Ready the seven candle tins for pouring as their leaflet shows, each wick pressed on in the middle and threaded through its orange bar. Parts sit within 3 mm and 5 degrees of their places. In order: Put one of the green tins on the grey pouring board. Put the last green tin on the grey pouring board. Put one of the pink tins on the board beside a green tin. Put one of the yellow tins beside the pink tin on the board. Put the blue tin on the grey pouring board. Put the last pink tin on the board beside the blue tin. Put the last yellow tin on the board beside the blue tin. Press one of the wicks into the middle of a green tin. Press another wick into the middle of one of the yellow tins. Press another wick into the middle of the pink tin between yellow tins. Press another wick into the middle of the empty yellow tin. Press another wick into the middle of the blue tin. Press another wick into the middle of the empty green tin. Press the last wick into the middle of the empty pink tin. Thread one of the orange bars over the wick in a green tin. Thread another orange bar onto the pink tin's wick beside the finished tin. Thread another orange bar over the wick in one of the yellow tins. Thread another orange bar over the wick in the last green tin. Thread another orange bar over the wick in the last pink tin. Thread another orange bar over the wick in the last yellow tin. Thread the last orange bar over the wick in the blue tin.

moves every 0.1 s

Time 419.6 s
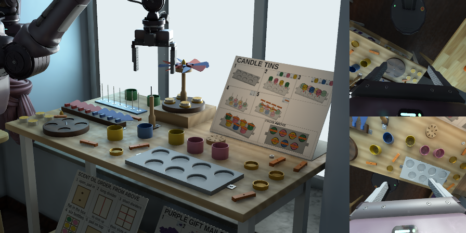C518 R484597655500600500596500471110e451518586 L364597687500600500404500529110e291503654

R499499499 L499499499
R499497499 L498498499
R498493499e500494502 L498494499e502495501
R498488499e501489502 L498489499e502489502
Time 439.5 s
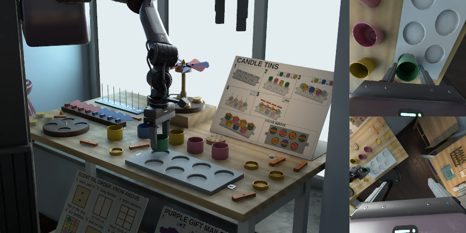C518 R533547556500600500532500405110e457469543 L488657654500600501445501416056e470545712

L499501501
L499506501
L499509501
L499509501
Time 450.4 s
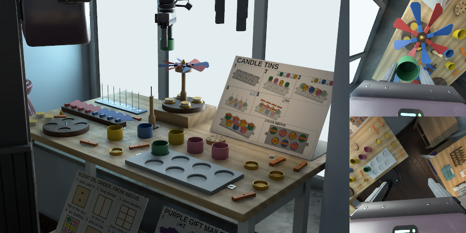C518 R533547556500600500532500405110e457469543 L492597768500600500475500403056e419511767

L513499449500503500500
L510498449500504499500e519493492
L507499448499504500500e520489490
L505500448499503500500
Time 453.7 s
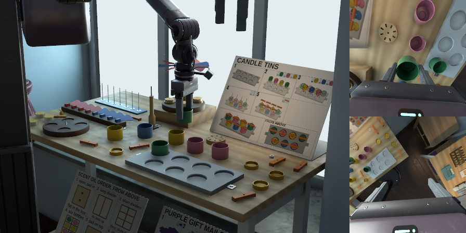C518 R533547556500600500532500405110e457469542 L508641680500600500454500411056e467532728

B500483507
B500473511
B500465514
L500499496501500500500 B500459516
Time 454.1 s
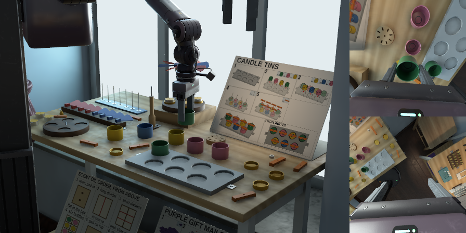C518 R538547551500600500535500406110e464469534 L510641673500600499457499410056e468532720

B500454518
B500450520
B500448521
B500447521
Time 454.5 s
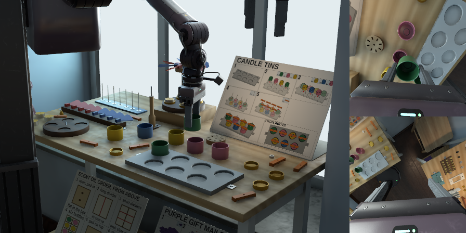C518 R551547537500600500541500409110e477469517 L515641658500600500462500407056e470532702

B500448521
B500451520
B500456518
B500461515
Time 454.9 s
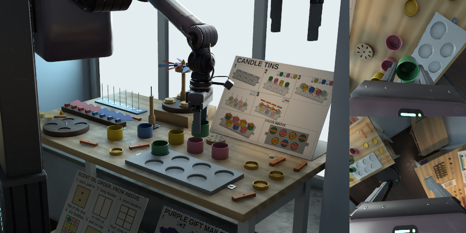C518 R565547526500600500546500411110e492469501 L521641644500600500468500405056e473532686

B500468513
B500476510
B500485506
B500494502
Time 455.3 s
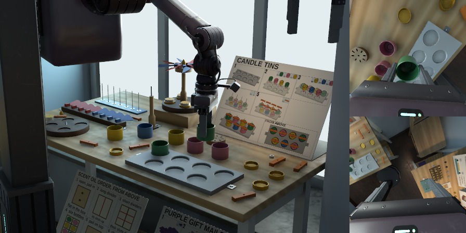C518 R572547520500600500549500413110e500468494 L524641637500600500471500404056e475532678

hold
hold
hold
hold
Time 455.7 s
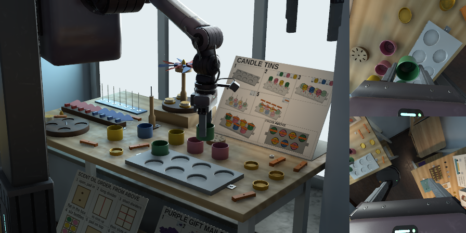C518 R571547522500600500549500413110e500469493 L524641638500600500471500404056e475532678

hold
L503501492500498500500
L507503485500496500500
R497498502 L510506477500495500500
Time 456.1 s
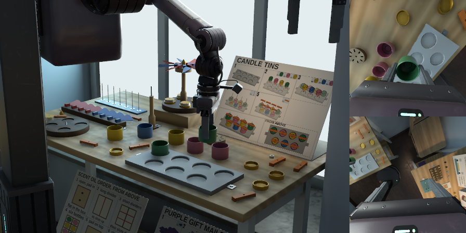C518 R571547520500600500549500413110e500469493 L526642634500600500474500404056e477534674

L514508470500493499500
L515513466500491499500
L515517465500491500500
L513520469500492500500
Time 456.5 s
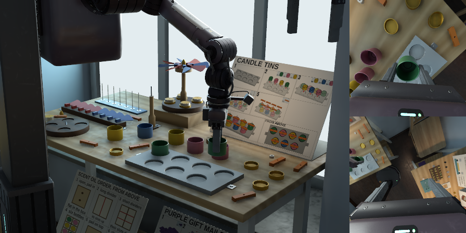C518 R571547521500600500549500413110e500469493 L533648620499600500486500401056e483541660

L511522476500493499500
L507519486500495499500
L503513493500497499500
L500506498500498499500
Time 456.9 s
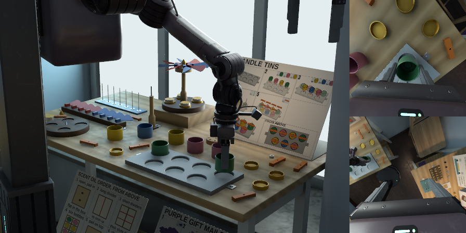C518 R571547521500600500549500413110e500469493 L537657612500600500494500400056e485548648

hold
hold
hold
L498503501
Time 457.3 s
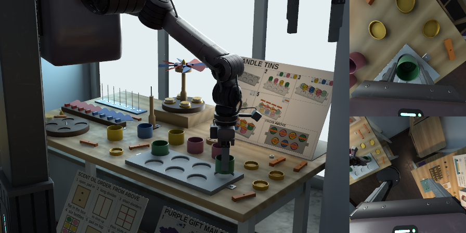C518 R571547521500600500549500413110e500469493 L537657612500600500495500400056e485548648

L497507502
L497508502
L498507501
L498506501
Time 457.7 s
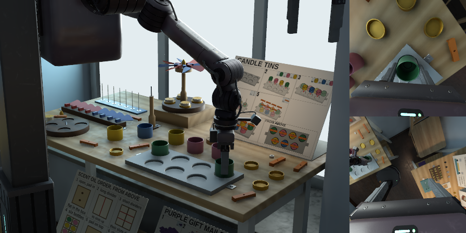C518 R571547521500600500549500413110e500469493 L537660612500600500495500400056e484551646

L498505500500500500519
L499502500
hold
hold
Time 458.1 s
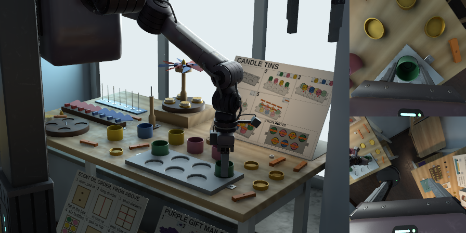C518 R571547521500600500549500413110e500469493 L537662612500600500495500400056e484551645

hold
hold
hold
hold
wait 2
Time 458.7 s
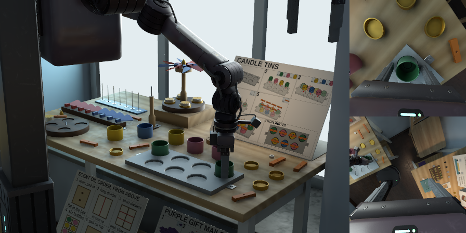C518 R571547521500600500549500413110e500469493 L537662612500600500495500400075e484552645

L498499501
hold
L498498501
hold
L498499501
L498498500
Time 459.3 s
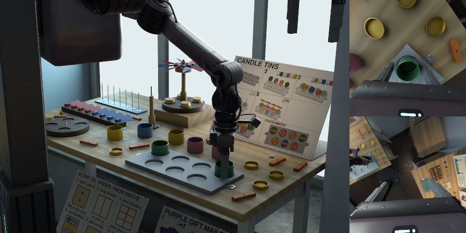C518 R571547521500600500549500413110e500469493 L537662613500600500495500400075e484551646

L498489500
L498478501
L497469505
L495464510
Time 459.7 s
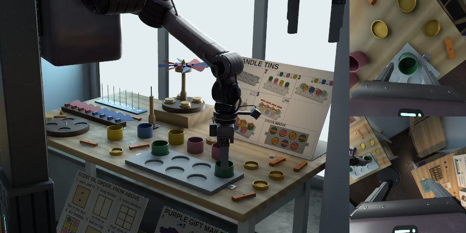C518 R571547521500600500549500413110e500469493 L537654613500600500495500400075e485546651

L492465522
L488472534
L485482543
L483491548
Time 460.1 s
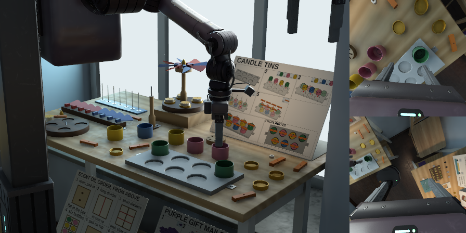C518 R571547521500600500549500413110e500469493 L532642627500600500495500400075e481538668

L481497550e482490534
L480502549
L480507549
L481511548
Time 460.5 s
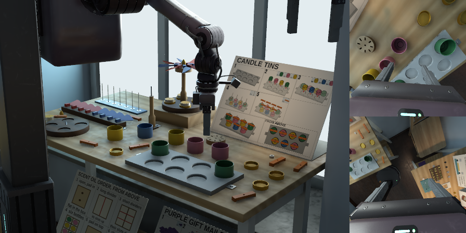C518 R571547521500600500549500413110e500469493 L524643649500600500495500400075e471534683

L482515544
L483518538
L488518527
L492514516
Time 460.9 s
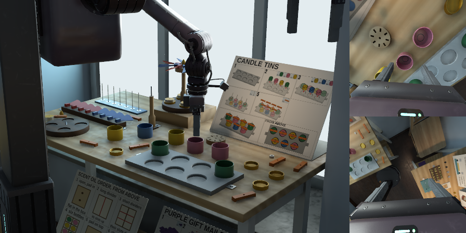C518 R571547521500600500549500413110e500469493 L518650665500600500495500400075e463536690

L496507507
hold
hold
hold
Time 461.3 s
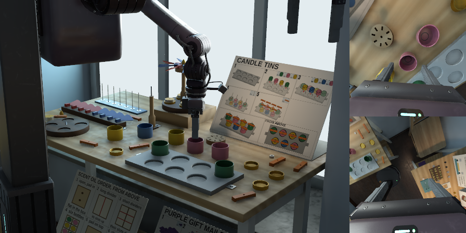C518 R571547521500600500549500413110e500469493 L517652667500600500495500400075e462537690

L498507500
L498516500
L498521500
L499521500
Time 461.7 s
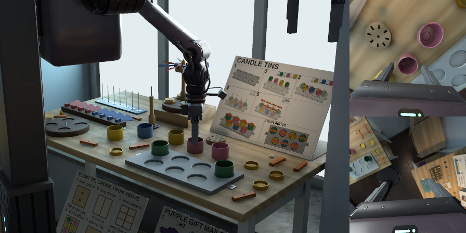C518 R571547521500600500549500413110e500469493 L517658667500600500495500400075e463541688

L499516500
L499510500
L499504500
L498501500
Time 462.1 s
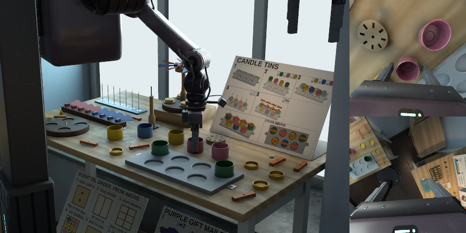C518 R571547521500600500549500413110e500469493 L517664667500600500495500400075e464545686

hold
L498499500500500500478
L499499501
hold
hold
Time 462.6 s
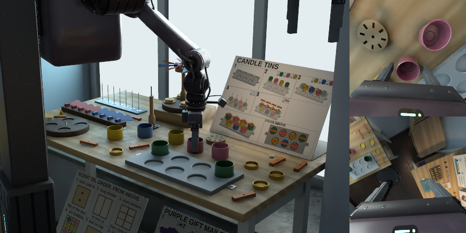C518 R571547521500600500549500413110e500469493 L517664667500600500495500400073e464545686

hold
hold
hold
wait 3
L498490499500500499497
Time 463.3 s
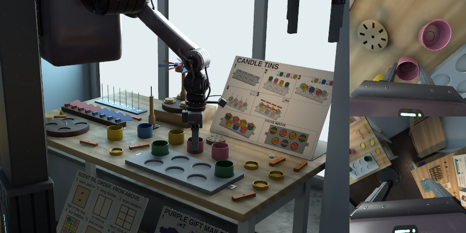C518 R571547521500600500549500413110e500469493 L517664667500600500495500400055e464545686

L497480495
L493473486
L488471474e501483504
L482478465
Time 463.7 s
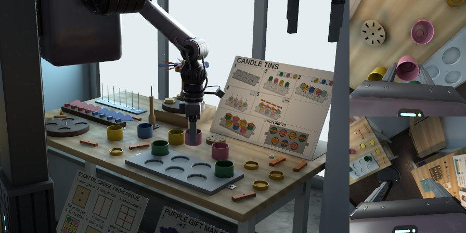C518 R571547521500600500549500413110e500469493 L514653660501600500495500400055e463538690

L479488461
L479503462
L481514468
L486517479
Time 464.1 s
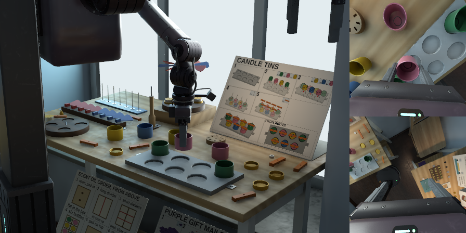C518 R571547520500600500549500413110e500469493 L507652645501600500495500400055e464540688

L492514488
L496507495
L498501499
hold
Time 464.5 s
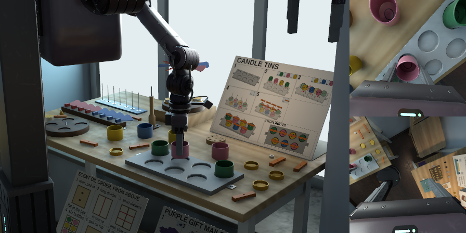C518 R571547521500600500549500413110e500469494 L504657641500600500495500400055e465543686

hold
hold
hold
L500500500
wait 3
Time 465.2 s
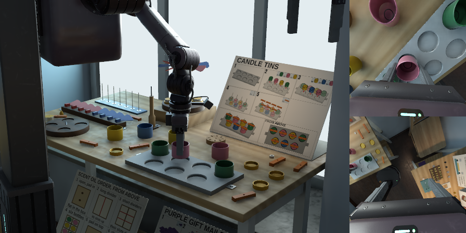C518 R571547521500600500549500413110e500469494 L504657640500600500495500400055e465543686

L498504501
L498508501
L498508500
L498507500
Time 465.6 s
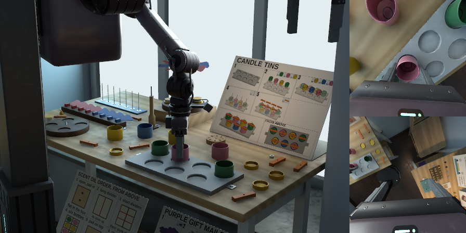C518 R571547521500600500549500413110e500469494 L504660640500600500495500400055e465545685

L499506500
L499505501500500500519
hold
L498500500
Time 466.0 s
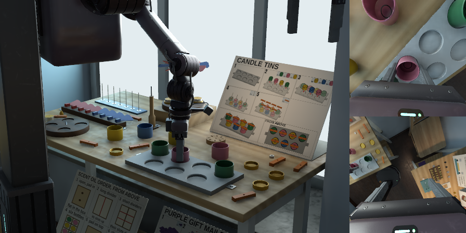C518 R571547521500600500549500413110e500469493 L504662640500600500495500400055e466546684

hold
hold
hold
hold
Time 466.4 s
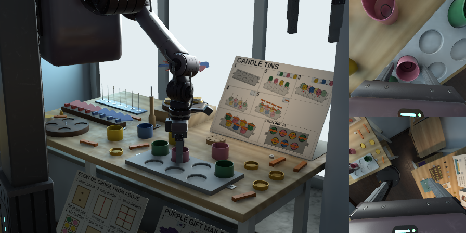C518 R571547521500600500549500413110e500469494 L504662640500600500495500400074e466546684

hold
L499489500
L499479501
L499471505500500500503
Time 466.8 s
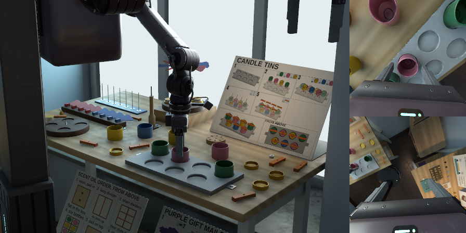C518 R571547521500600500549500413110e500469494 L504656641500600500495500400074e465544686

L498467511
L497470524
L496477536
L496487545
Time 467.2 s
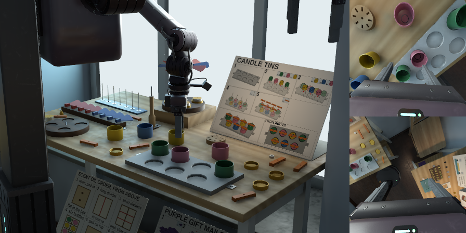C518 R571547521500600500549500413110e500469494 L503645653500600500494500400077e459535694

L496496550e479486516
L496502552
L496505551
L495510546
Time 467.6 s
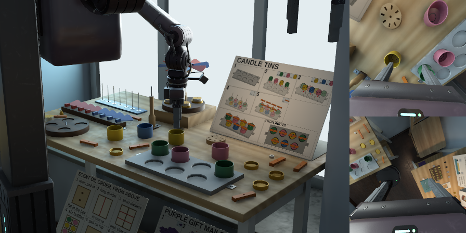C518 R571547521500600500549500413110e500469493 L502646675500600500494500400077e449531700

L496514540
L496515529
L497512517
L498507508
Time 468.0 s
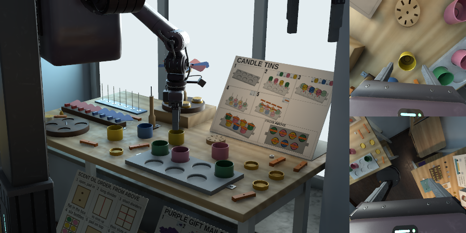C518 R571547521500600500549500413110e500469493 L501652687500600500494500400077e446533701

hold
hold
hold
hold
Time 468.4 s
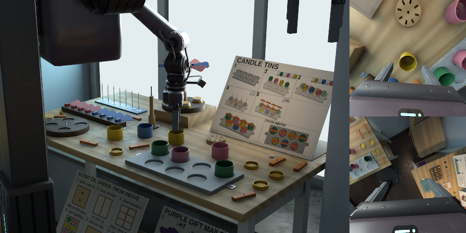C518 R571547521500600500549500413110e500469493 L501652687500600500494500400077e446534701

L499507500
L499516500
L498521500
L499521500e503519494
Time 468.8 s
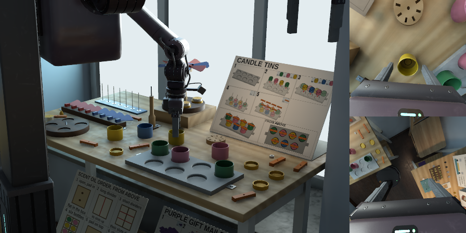C518 R571547521500600500549500413110e500469493 L501660687500600500494500400077e448537700

L499516500e502517495
L499510500
L499504500
hold
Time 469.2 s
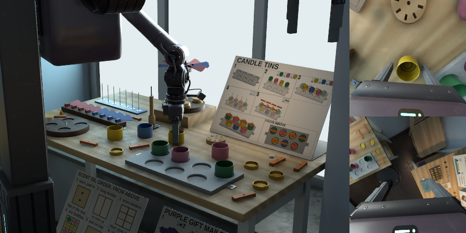C518 R571547521500600500549500413110e500469493 L501664687500600500494500400077e448542698

hold
L499499500500500500475
hold
hold
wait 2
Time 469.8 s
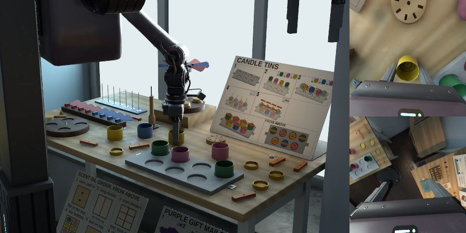C518 R571547521500600500549500413110e500469493 L501664687500600500495500400056e448542698

hold
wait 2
L500490498
L501479494
L505471483
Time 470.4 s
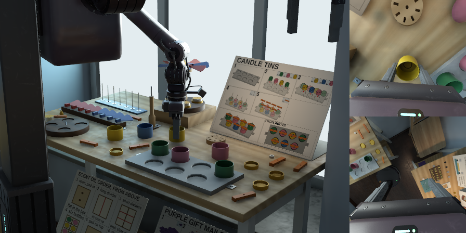C518 R571547521500600500549500413110e500469493 L501659685500600500494500400056e447540699

L510469471
L514472462
L517477456
L518483454
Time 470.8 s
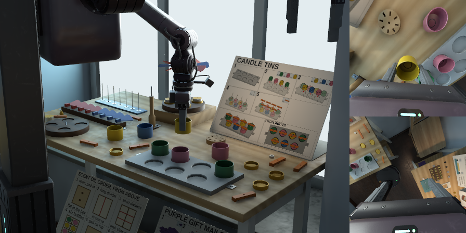C518 R571547521500600500549500413110e500469493 L508647670500600500495500400056e453536697

L518488453
L518493452
L517498452
L515504451e530508469
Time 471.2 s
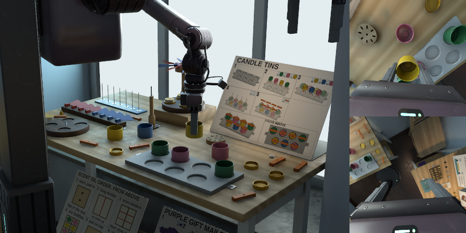C518 R571547521500600500549500413110e500469493 L516644648500600500495500400056e465538687

L513510453
L508519458
L503525466
L499524478
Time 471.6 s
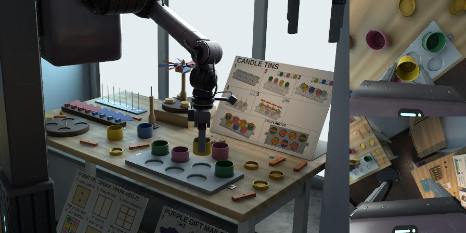C518 R571547520500600500549500413110e500469493 L521652629499600501495500400056e475545673

L497518489
L497509497
hold
hold
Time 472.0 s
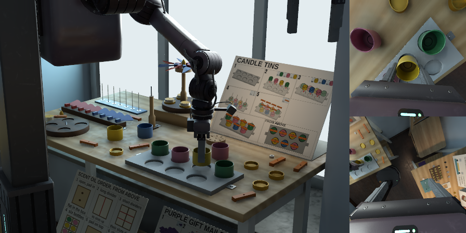C518 R571547521500600500549500413110e500469493 L521657626500600500495500400056e476548670

hold
L498503500
L498508500
L498509500
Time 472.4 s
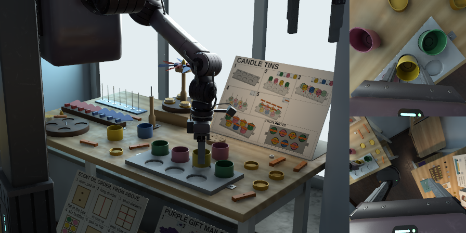C518 R571547521500600500549500413110e500469493 L521659626500600500494500400056e476549670

L498507500
L499506501
L499505501500500500519
hold
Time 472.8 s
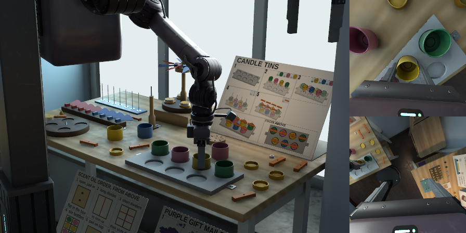C518 R571547521500600500549500413110e500469493 L521662626500600500494500400056e476551669

hold
hold
hold
hold
